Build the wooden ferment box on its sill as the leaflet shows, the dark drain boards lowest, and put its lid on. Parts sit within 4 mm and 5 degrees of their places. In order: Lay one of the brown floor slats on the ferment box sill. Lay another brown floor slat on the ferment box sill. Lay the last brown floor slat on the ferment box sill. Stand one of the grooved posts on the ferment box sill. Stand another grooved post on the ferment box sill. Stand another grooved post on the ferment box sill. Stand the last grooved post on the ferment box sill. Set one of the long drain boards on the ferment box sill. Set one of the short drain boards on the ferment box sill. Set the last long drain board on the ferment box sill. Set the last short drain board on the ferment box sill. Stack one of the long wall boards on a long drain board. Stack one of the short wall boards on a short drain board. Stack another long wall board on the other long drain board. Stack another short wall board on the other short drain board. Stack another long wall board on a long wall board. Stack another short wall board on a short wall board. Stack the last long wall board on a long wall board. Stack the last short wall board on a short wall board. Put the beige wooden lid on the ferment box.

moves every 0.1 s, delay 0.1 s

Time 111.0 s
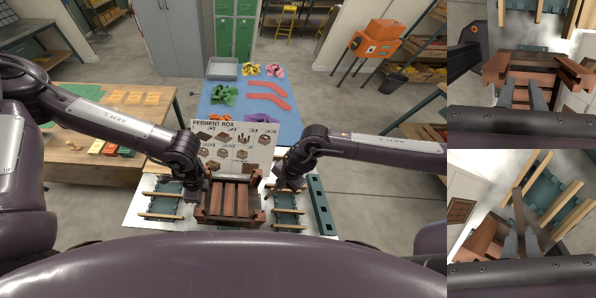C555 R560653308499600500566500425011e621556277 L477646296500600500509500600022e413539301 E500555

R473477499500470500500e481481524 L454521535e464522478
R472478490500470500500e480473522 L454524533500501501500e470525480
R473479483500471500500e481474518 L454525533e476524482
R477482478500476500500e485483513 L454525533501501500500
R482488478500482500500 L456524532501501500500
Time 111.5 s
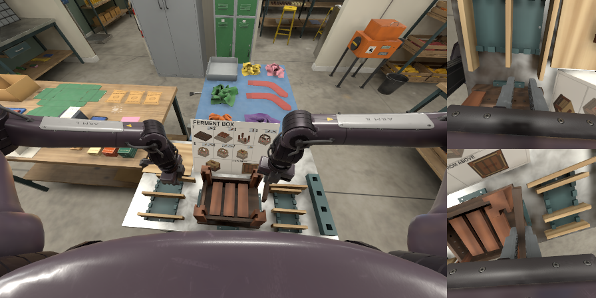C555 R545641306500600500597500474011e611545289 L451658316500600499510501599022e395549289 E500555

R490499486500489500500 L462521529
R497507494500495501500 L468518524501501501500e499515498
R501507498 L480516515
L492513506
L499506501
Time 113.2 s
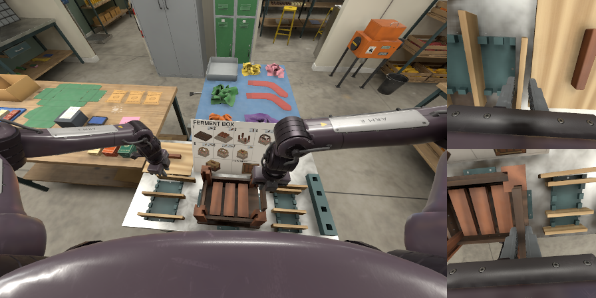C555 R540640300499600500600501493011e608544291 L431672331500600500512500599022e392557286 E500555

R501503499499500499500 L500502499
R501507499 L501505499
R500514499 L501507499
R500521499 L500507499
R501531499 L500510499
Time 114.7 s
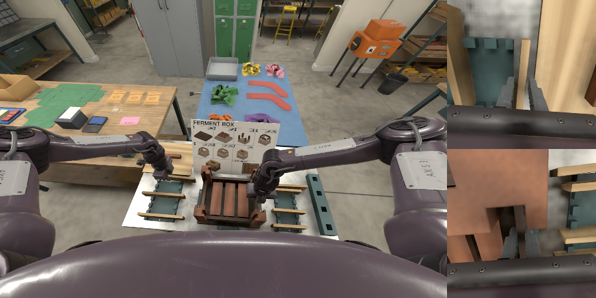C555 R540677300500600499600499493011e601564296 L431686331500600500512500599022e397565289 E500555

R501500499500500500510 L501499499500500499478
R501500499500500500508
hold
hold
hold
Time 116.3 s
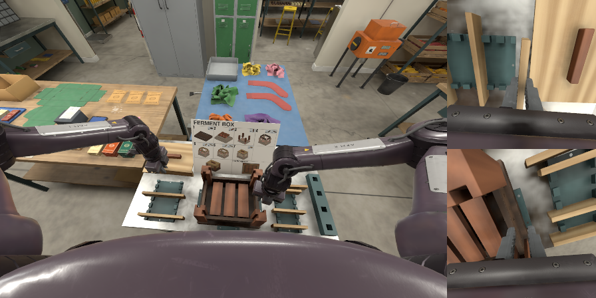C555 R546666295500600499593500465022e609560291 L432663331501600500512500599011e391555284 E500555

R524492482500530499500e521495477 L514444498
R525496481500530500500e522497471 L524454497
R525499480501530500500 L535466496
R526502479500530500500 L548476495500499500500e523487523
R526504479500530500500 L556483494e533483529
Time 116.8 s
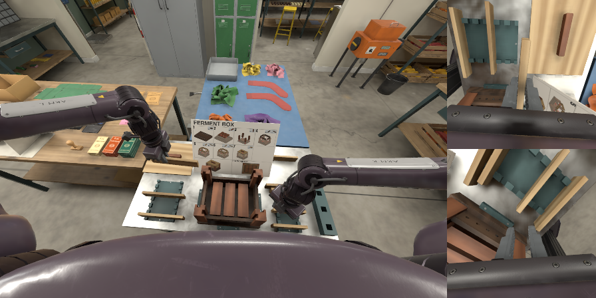C555 R560664285500600500558500419022e623558275 L444638330500600500512500599011e390544284 E500555

R526506480500530499500e518503459 L558490493500499500500e538488529
R526507479500530500500 L559495492e539497529
R524507480500528500500 L559499493500499499500e546495528
R520507483501524499500 L558501493e550493525
R513508488500516499500 L557503493500499499500e549499521
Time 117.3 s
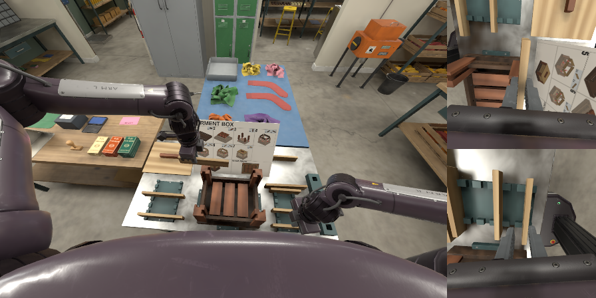C555 R573667275500600500505500400022e632558251 L477634327500600500510500600011e410538300 E500555

R506509494500507500500 L555504494e547505517
R501506499500502500500 L545505495500499499500
L534505495
R498499499 L519508497
L506510498
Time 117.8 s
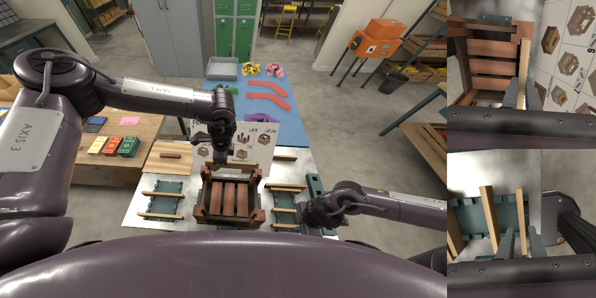C555 R576670273500600500494500400022e632558247 L502637324500600500508500600011e433539308 E500555

L500506498
hold
L499500499
hold
hold
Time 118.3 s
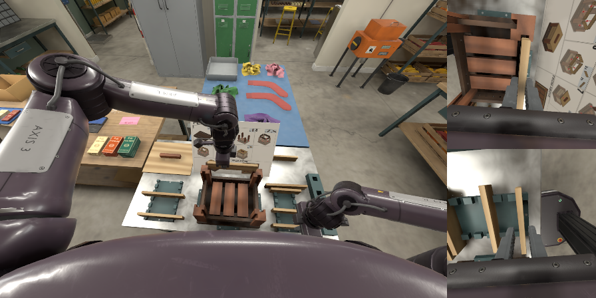C555 R576670273500600500494500400022e633558247 L503640324501600500508500600011e436541309 E500555

hold
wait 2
L498499499
R497499499 L497499499
L497499499
hold
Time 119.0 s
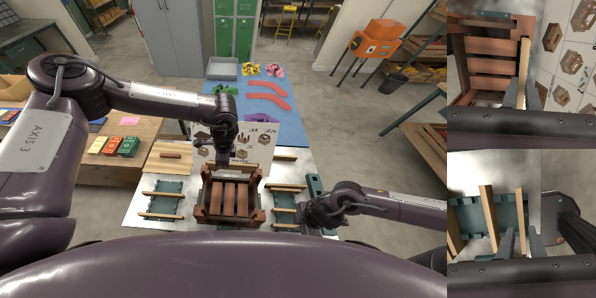C555 R576670273500600500494500400022e632558247 L502640324501600500508500600011e435541309 E500555

hold
hold
R499503499 L499503498
R499507499 L499507498
R499510499 L498513499
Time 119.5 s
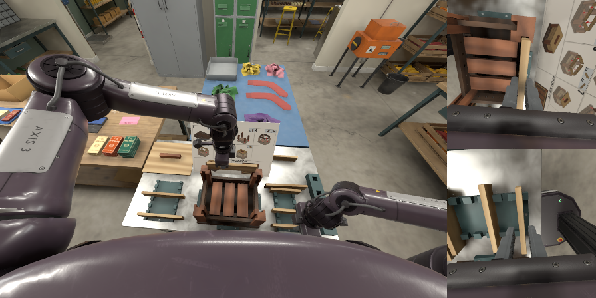C555 R575671273500600500494500400022e632558248 L502641324501600500508500600011e435542309 E500555

R499512499 L499520499
R499515499 L499529499
R499517499 L499536499e511518502
R499515499e498508506 L499536499
R499512499501500500500e499507503 L499531499
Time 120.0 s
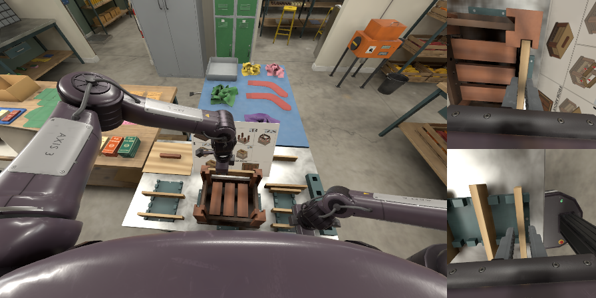C555 R575680273500600500494500400022e631561253 L502657324500600499508500600011e438550309 E500555

R499510499 L499522498
R499507500 L499513498
R499504499 L498505499
R499501499
hold
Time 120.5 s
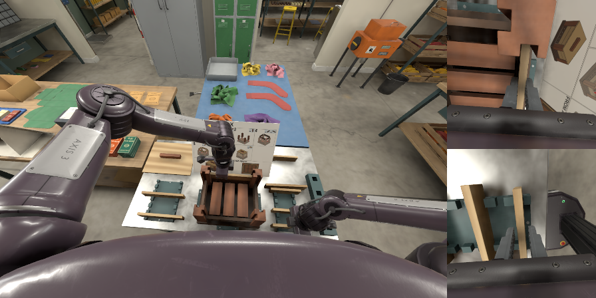C555 R575684273500600500495500400022e630564255 L502666324501600500508500600011e440556310 E500555

R500499499500500500478 L499500499500500501510
L500500499500500501508
hold
hold
hold
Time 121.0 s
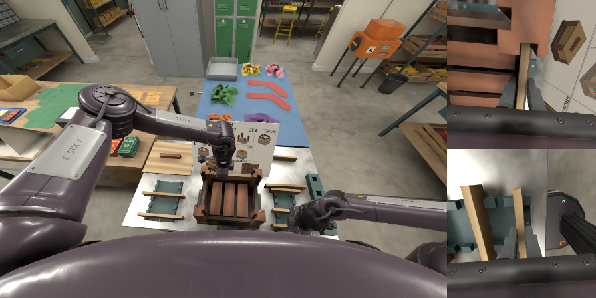C555 R575684273500600500495500400011e630564255 L502666324500600500508500600021e441556310 E500555

L498499499
hold
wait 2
R499491499 L499491499
R499481499 L499480499
R499466499 L496465497
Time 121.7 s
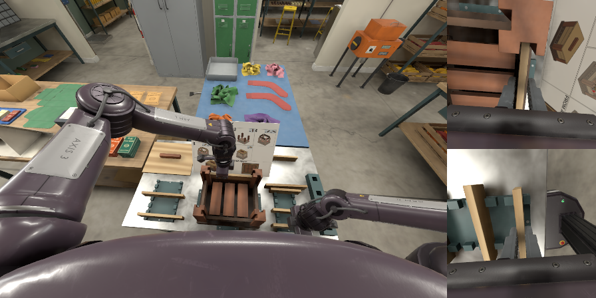C555 R575682273500600500494500400011e630563254 L502663324500600500508500600019e441555309 E500555

R499452501 L491454494
R500446508500497500500 L479458489
R500449516500493500500 L466470482500500500503e463478491
R499462528499489500500 L454486477e456486487
R496475538499484499500 L446500473e451496483
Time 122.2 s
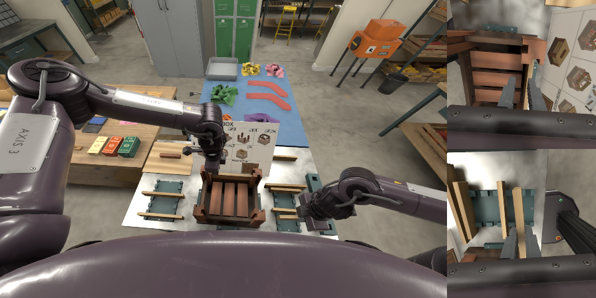C555 R575656279499600501502501400011e633555243 L491643319500600501508499600019e427543308 E500555

R482480542500478499500 L443508472e450501478
R466481538500474500500e483500559 L443511472e450503473
R453481528500474500500e475497564 L444512471e452505468
R444481518501474500500e466488567 L445515470e450513461
R440482509501476500500e456475566 L445519470e450521451
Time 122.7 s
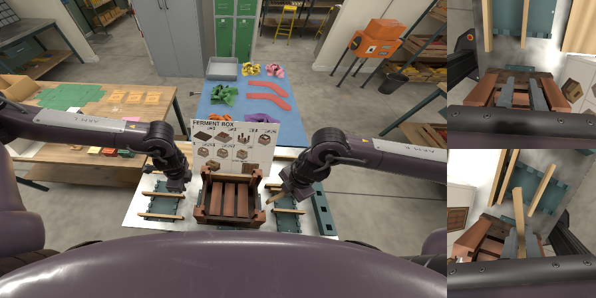C555 R559646298499600500545500411011e626555268 L460649303500600500508500600022e399543292 E500555

R440483505500477500500e447471560 L445521471e454525445
R440484504500478500500e442474551 L447524472e460526438
R439485503500478501500e440475541 L449526474e470518437
R441485503500478501500e440480532 L454526476e479512444
R441484503500478501500e438476523 L462524480
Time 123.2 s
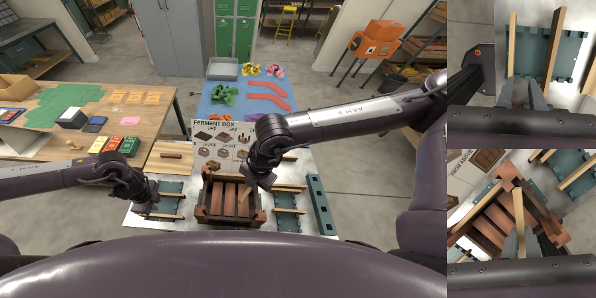C555 R526637301500600500579500439011e598541299 L432662288500600500508500600022e377555260 E500555

R442484503500478500500e437477516 L477519487
R443485504500478500500 L491514494
R446487503500480501500 L498508498
R452489503500482501500
R461496502500485501500
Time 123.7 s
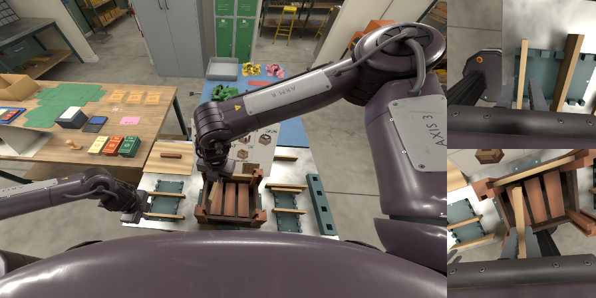C555 R495629304500600500597500475011e565531307 L423671284500600500508500600022e374557248 E500555

R470504500501489501500
R479515500501492501500
R486523500500494500500
R493524500e486511501
R499518499
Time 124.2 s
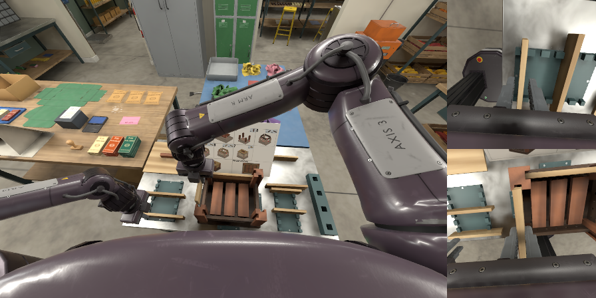C555 R481636305500600500600500493011e549535308 L423670284500600500508500600022e374557248 E500555

R501509499
hold
hold
hold
hold
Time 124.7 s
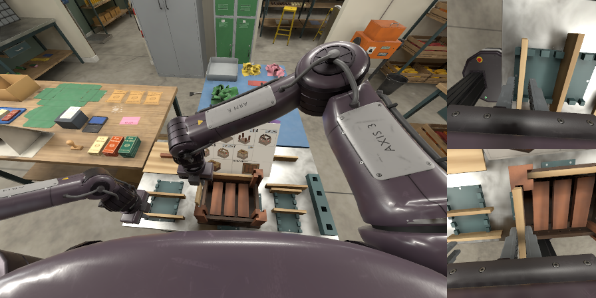C555 R480640305500600500600500493011e547537308 L423671284500600500508500600022e374557249 E500555

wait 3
R502500498
R503500498 L503499499
R504499498
R503499499 L502499499
hold
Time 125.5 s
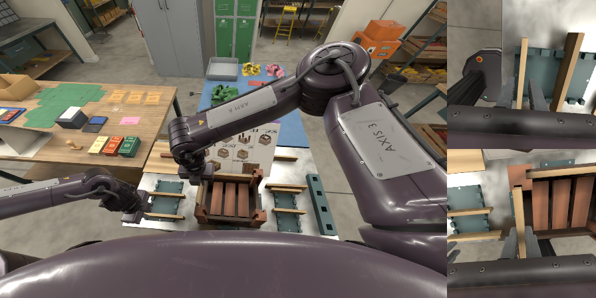C555 R481640305500600500600500493011e547537308 L424671284500600500508500600022e374557249 E500555

hold
hold
R501503499500499501500 L501503499
R501507499 L501507499
R501513499 L502510500
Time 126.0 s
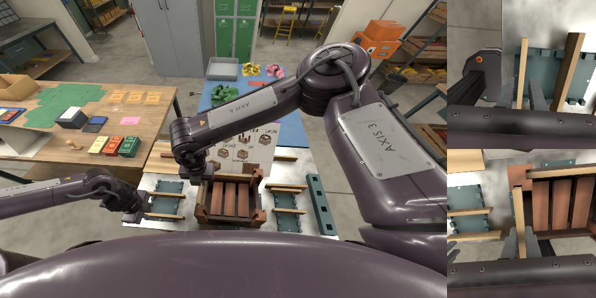C555 R481641305500600500600500494011e548538308 L424672284500600500508500600022e374557250 E500555

R501519499 L501511499
R501529499 L501514499
R501536499 L501517499e504509510
R501536499 L501515500e504509509
R501532499 L501512499
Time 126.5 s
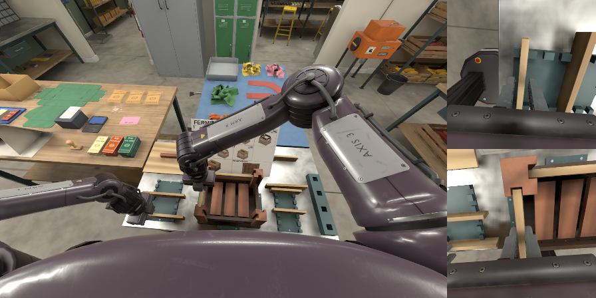C555 R481656305500600500600500494011e545546309 L424680284500600500508500600022e375560254 E500555

R501522498 L501509499
R501513498 L501508499
R501505499
hold
R501500500500500500510 L500499499500499500478
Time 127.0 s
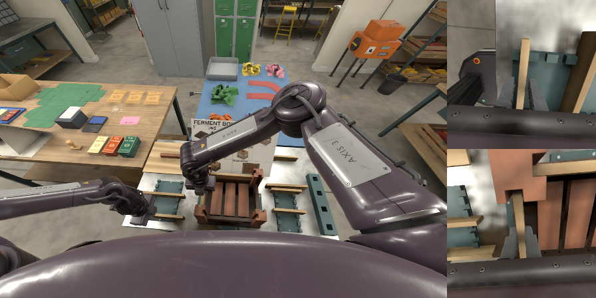C555 R481665304499600500600501494011e542553308 L424684284500600500508500600022e376562257 E500555

R501500500500500500508
hold
hold
hold
hold
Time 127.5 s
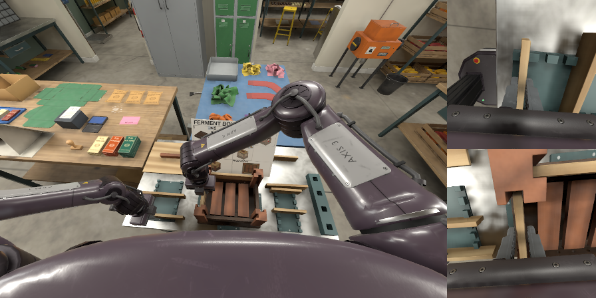C555 R481666305500600500600500494019e542553308 L424684284500600500507500600011e376562257 E500555

hold
hold
R502491498 L501491499
R503482498500501500500e503486501 L501481499
R511477497500505500500 L502465500
R522478495500509500503 L504452501
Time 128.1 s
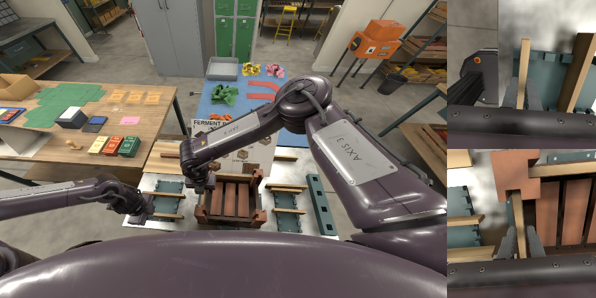C555 R482661304500600500600500492019e543550308 L424679284500600500507500600011e376561254 E500555

R539489493500517500500 L510447507
R553500491500524500500 L518449515
R562507490500527500500e552504500 L529461527
R564509490500528500500e555504495 L539474534
R563509489500528500500 L548481531
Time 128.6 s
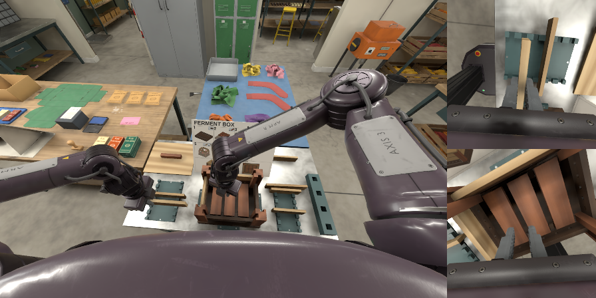C555 R508659301500600500588501453022e566549311 L433655294500600500507500600011e375556255 E500555

R563508488499528500500 L554482522e532498561
R562507488500528500500 L558481508e539488559
R562507487500528500500e566513465 L559480494e542479553
R563507487500529500500e570521451 L558480483e548473548
R564508488500529499500e565520440 L556482477e550478540
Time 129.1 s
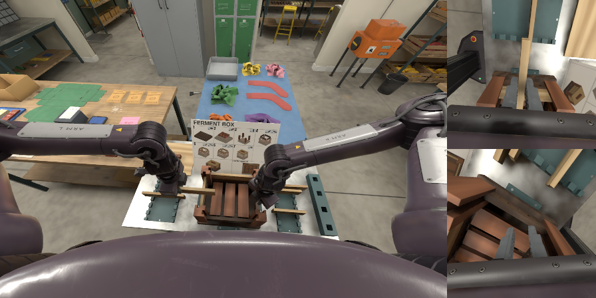C555 R542663294499600500551500414022e601552297 L463644299500600500507500600011e393550287 E500555

R564508489500528499500e555512435 L554482472500500499500e556478534
R561508490500528500500e544505432 L551483470e557480528
R554507491500525500500e531501440 L547484471e558486521
R544506492500520499500 L542487473e554484514
R526507494500513499500 L531497479e544489508
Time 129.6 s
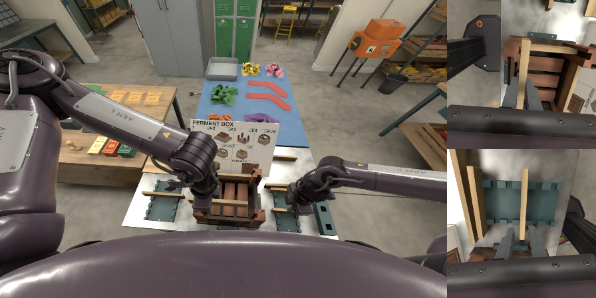C555 R574668290499600500502500400022e628557262 L491634285500600500507500600011e423538306 E500555

R511509497500506500500 L521508486
R503506499 L510514493
L503515497
L500509498
L499503498
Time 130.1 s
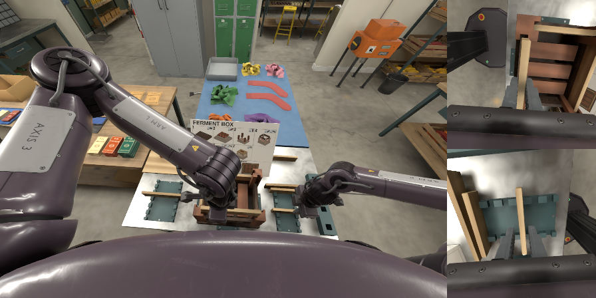C555 R579671289499600500493500400022e631557255 L500640279500600500507500600011e440539308 E500555

hold
hold
hold
hold
hold
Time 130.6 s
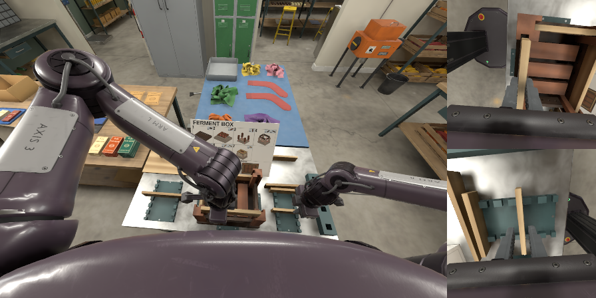C555 R579671289499600500493500400022e630557255 L500640279500600500507500600011e440540309 E500555

hold
hold
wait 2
R497500500 L498499498
R496500500 L497499498
R497499499
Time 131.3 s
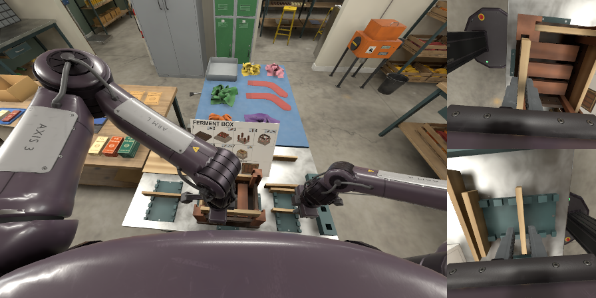C555 R579671289499600500493500400022e630557256 L499640279500600500507500600011e440540309 E500555

hold
L499500499
hold
R499502499 L499502499
R499505499 L498505499
R499508499 L498510499
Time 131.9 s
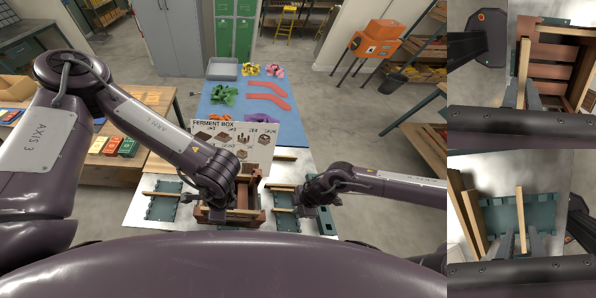C555 R578671289499600500493500400022e630558257 L499641279500600500507500600011e439540309 E500555

R499510499 L498516498
R499513499500500499500e497510506 L499525498
R499516499 L499534499e508521502
R499516499 L499537499e508522502
R499513500 L499534499500500500500e506522501
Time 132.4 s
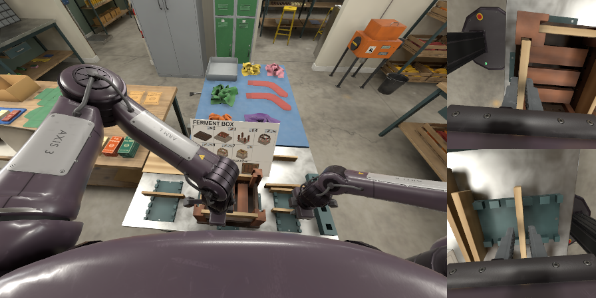C555 R578678289500600500493500400022e629561260 L499652279500600500507500600011e442548310 E500555

R499511498 L499527499e503518501
R499509498 L498517499e501511500
R500505499 L498508498
L499502498
hold
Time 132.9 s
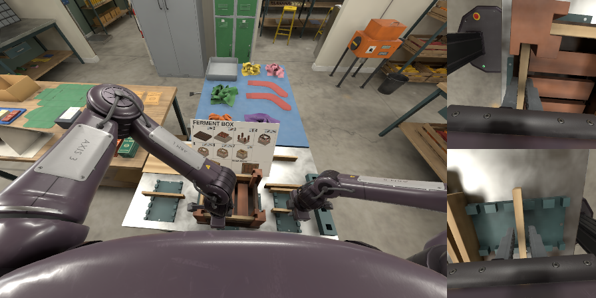C555 R579684289500600500493500400022e627563262 L499665279500600500507500600011e444556310 E500555

R499499499500500500478 L500500499500500500510
L500500499500500500508
hold
hold
hold
L499500499
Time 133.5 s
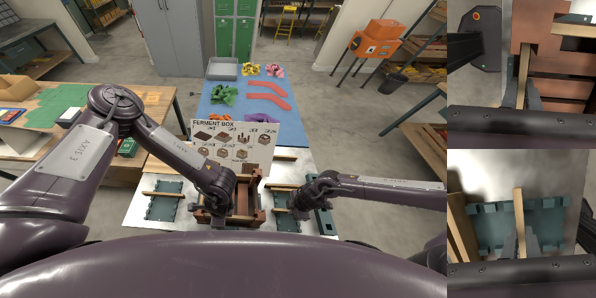C555 R579684289500600500493500400011e628563263 L499665279500600500507500600019e445556310 E500555

hold
hold
R499491499 L499492499
R499482499 L499481499
R497475501500498500500 L496467500
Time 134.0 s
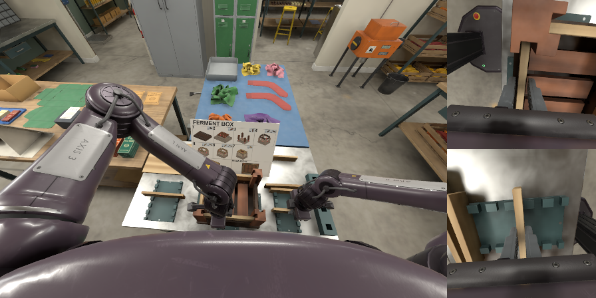C555 R578682289500600500493500400011e628563262 L499663279500600500507500600019e444555310 E500555

R493471504500493500500 L492456501e485470498
R485471511500484500500e498493509 L481459505e472467496
R478471518500475500500 L468468510499500500503e458472491
R473471522500470500500 L455484516e447482485
R472471521500469499500 L445499519500500500500e439491479
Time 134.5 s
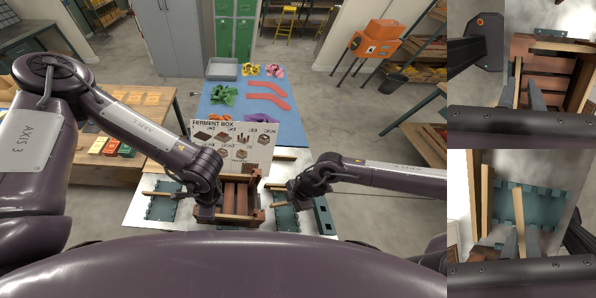C555 R571666295500600500523500403011e627559264 L488644283500600499507500600019e430541308 E500555

R473470519500470499500 L443506519e439498473
R474470516500470500500 L444509519e436512465
R474470512500469500500 L445513519e437523458
R473470508500469500500 L444516518e446523454
R472470504500470500500 L444519518e457521454
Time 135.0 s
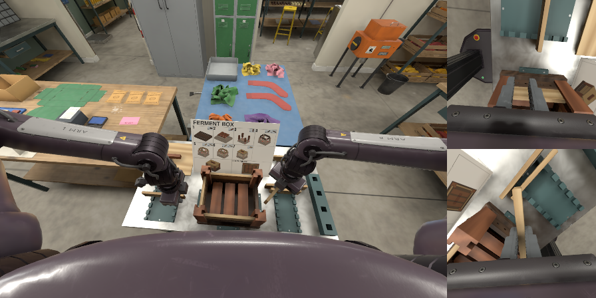C555 R557650304500600500574500433011e621554278 L458649294501600499507501600022e396544290 E500555

R473470499500470500500e482478521 L446522519e468517459
R473471493500470501500e481469519 L447524519e477517466
R475475489500472500500e480470517 L449526517501501501500
R481487489500478500500e481484514 L455525514
R487500491500485500500 L464523512
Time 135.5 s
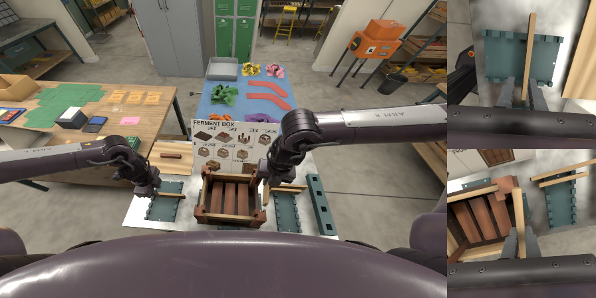C555 R543635302500600501598500483011e611540289 L429662305500600500508500600022e379553268 E500555

R494511494500493501500 L479519508e499511496
R499516498500498501500 L492513504
R501510499 L499506500
R501503498 L501501499
hold
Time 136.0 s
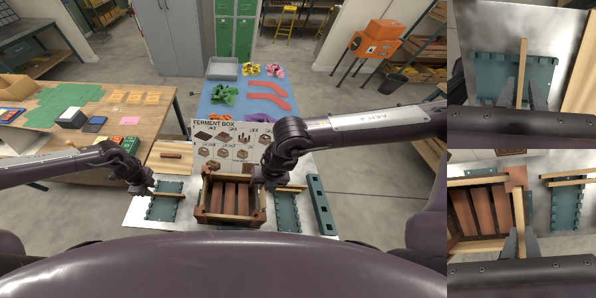C555 R540640300500600500600500493011e607542292 L420670308500600500508500600022e378556265 E500555

hold
hold
R501499500
hold
hold
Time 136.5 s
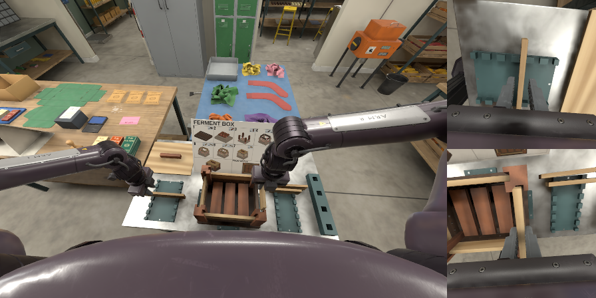C555 R540640300500600500600500493011e607542292 L420670308500600500508500600022e378557265 E500555

hold
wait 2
R502500499 L501499499
L502499499
hold
hold
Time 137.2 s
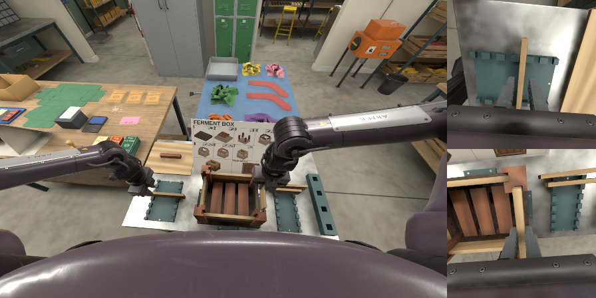C555 R540640300500600500600500493011e607542292 L421670308500600500508500600022e378557265 E500555

hold
R501503498500499500500 L501503499
R502507498 L501507499
R502513498 L501510499
R501520498 L501511499
R501530499 L501514499
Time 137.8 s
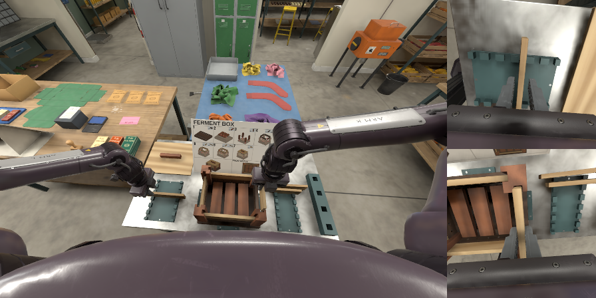C555 R540643300500600500600500494011e607544293 L421673308500600500508500600022e379558266 E500555

R501536499e492518508 L500517499
R501536498 L501516500
R501532499 L501512499
R501523499 L501509498
R501513499 L500507499
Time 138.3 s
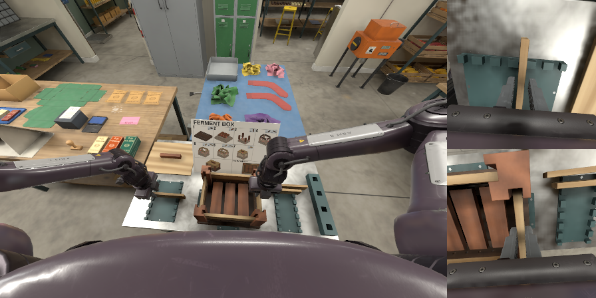C555 R541662300500600500600500494011e604554296 L421682308500600500508500600022e381561270 E500555

R501505499 L501504499
R501501499
hold
R501501499500500500510 L500499500500500500478
R501501499500500500508
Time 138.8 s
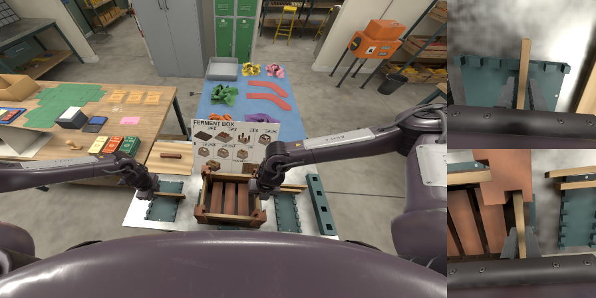C555 R541665300500600500600500494011e603556296 L421684308500600500508500600022e382562271 E500555

hold
L501499499
hold
hold
hold
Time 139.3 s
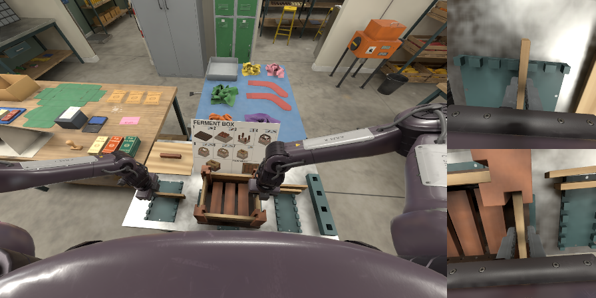C555 R541666300500600500600500494019e603556296 L421684308500600500508500600011e382562270 E500555

hold
R500491499 L501490499
R501482499 L501479499
R505477501500503500500 L501462499
R510477503500506500503 L504448499
R520489508500512500500 L512441501e495480492
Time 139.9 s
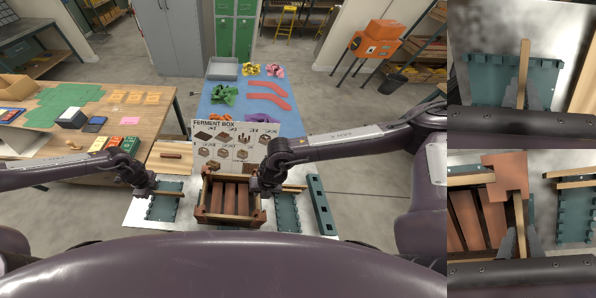C555 R541659300500600500600500492019e605553294 L421675308500600500508500600011e379559266 E500555

R529502515500518500500 L521442503
R535509525500524500500 L536452507
R538511533500529500500e513502487 L549463509
R537511538500530500500e508502492 L556472511
R535509541500530500500e503504497 L560478511e535489550
